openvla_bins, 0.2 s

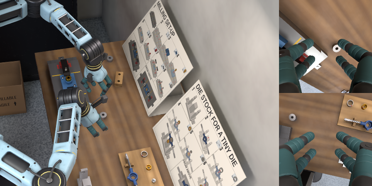R -150 114 1655, 29 44 85, 50 69 -53, 38, tips 19 -27 131, 19 27 131, -19 27 131, -19 -27 131. L -166 -16 1850, 3 64 77, 90 32 -30, 42, tips 19 29 131, 19 -29 131, -19 -29 131, -19 29 131. Base. Camera 2387, 8 -64 -76

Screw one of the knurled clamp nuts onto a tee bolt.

128 129 128 128 128 128 87 128 128 128 128 128 128 128 128 128 128 128 128 142 153 132 128 130 153 96 128 128 128 128 128 128 128 128 128 128 128 128 128 128 128
